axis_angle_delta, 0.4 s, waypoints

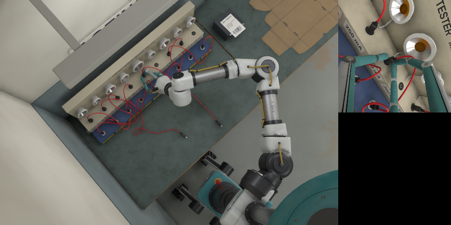R 769 -192 127, 80 -1 -60, 27 -88 38, 14, tips 0 -23 198, 0 7 198, -10 4 201. Base. Camera 381 68 1525, 12 -13 -98, -76 -64 0

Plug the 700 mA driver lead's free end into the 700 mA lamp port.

position: -3.3 -0.2 2.8; rotation: 0.58 0.80 -0.17 15.1; gripper: 1.5; thumb: 0.0 -0.3 0.1; index: 0.9 -0.7 0.2; middle: 0.4 0.0 -0.1
base: 0.0 0.0 0.0
